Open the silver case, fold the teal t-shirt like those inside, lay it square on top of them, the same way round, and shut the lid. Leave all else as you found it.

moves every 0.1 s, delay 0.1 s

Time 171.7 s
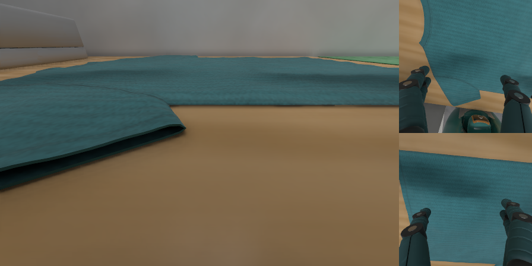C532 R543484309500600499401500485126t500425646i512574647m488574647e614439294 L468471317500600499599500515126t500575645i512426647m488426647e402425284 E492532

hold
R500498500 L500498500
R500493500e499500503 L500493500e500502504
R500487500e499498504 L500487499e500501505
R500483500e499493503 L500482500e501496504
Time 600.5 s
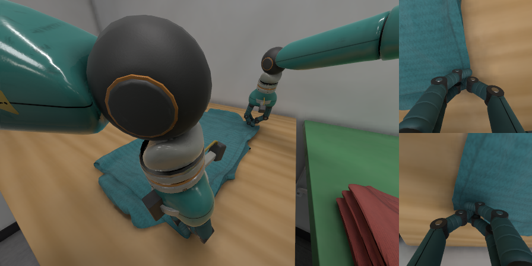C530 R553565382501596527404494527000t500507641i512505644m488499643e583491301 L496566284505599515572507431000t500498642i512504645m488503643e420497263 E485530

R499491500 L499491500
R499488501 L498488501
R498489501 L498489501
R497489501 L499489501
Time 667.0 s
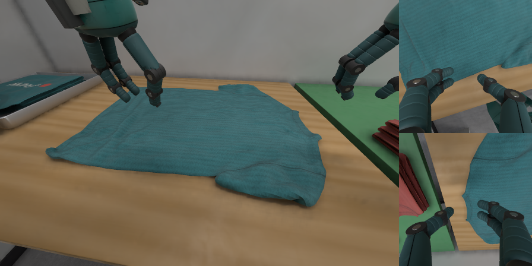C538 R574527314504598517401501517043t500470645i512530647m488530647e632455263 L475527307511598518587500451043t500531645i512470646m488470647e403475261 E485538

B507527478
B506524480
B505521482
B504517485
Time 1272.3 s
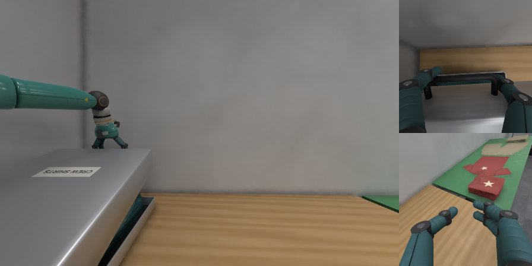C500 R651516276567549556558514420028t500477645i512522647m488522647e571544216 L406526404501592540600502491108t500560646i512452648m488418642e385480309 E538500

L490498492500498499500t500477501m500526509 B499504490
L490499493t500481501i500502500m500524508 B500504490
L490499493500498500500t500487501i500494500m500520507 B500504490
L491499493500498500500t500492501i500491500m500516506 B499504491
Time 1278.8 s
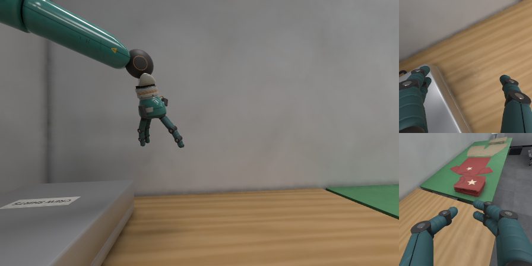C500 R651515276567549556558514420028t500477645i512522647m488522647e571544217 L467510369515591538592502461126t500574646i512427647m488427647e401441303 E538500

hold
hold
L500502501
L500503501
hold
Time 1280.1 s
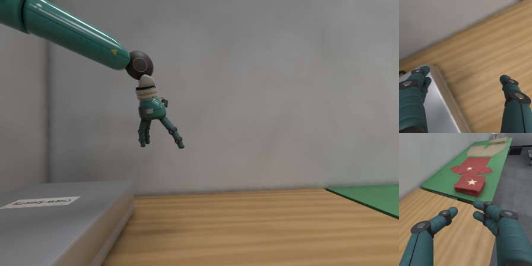C500 R651515276567549556558514420028t500477645i512522647m488522647e571544217 L467511370515591538592501461126t500574646i512427647m488427647e401441303 E538500

done
